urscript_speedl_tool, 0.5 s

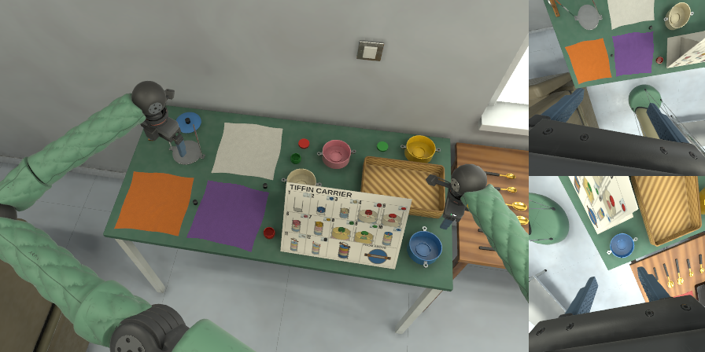R 494 1318 632, 1 100 0, 36 -1 93, 70. L -343 1147 801, 0 100 0, 84 0 -55, 110. Base. Camera 1672, -4 86 51, 100 5 0

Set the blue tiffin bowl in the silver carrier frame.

speedl(in_tool([-0.020, 0.011, 0.060, 0.00, 0.01, 0.42]), a=5) # right
rq_move(172) # right
speedl(in_tool([0.000, 0.000, 0.000, 0.00, 0.00, 0.00]), a=5) # left
rq_move(0) # left
set_base([0.000, 0.000, 0.000])
